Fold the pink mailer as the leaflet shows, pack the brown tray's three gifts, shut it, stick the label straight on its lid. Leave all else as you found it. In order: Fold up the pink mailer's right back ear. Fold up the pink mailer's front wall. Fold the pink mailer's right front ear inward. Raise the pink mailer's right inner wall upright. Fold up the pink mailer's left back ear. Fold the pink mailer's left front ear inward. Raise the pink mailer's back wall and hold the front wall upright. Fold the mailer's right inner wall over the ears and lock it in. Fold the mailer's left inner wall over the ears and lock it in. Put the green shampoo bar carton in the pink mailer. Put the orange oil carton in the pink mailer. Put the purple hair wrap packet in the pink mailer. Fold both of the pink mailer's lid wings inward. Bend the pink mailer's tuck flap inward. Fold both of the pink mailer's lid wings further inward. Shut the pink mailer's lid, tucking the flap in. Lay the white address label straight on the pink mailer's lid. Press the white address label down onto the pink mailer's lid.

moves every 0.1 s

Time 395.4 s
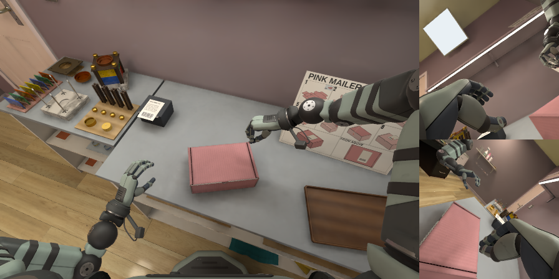C555 R535633342478598497406480527000t511534604i518540605m503541604r489542602e578541296 L455640314552541575503587450045t513489604i518432606m503432605r490432602e385606256 E500554

Rt501503498 B501501500
hold
hold
Rt500503499 B500501499
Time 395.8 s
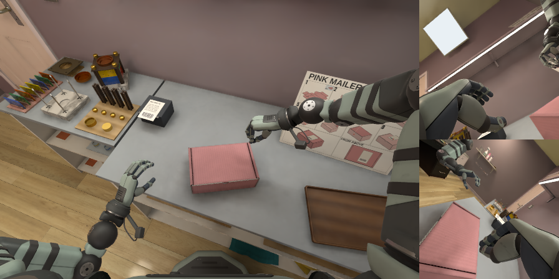C555 R535632342478598497406480527000t512533603i518540605m503541604r489542602e578541296 L455640314552541575504587450045t513489604i518432606m503432605r490432602e385606256 E500554

hold
B501502499
B502503499
B503505498
